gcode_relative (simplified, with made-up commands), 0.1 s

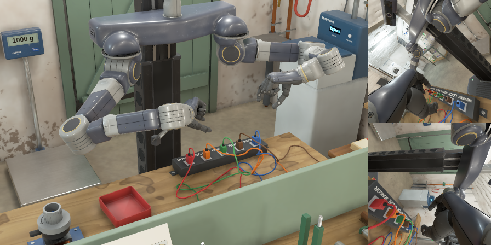R 344 -42 166, 0 78 -63, -97 15 19, 25, tips 15 19 124, 15 75 126, 6 44 74, -10 41 66, -22 39 60. L 360 184 201, -9 -41 -91, 65 67 -36, 24, tips 15 -20 124, 15 -74 125, 6 -44 74, -10 -40 66, -21 -39 59. Base. Camera 1516 -717 900, -78 40 -48, 46 89 0

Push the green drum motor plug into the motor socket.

T1 G91 G1 X1.1 Y-11.7 Z9.2 A-2.3 B1.6 C-2.2 S25.1
T2 G91 G1 X0.0 Y0.0 Z0.0 A0.0 B0.0 C0.0 S24.6
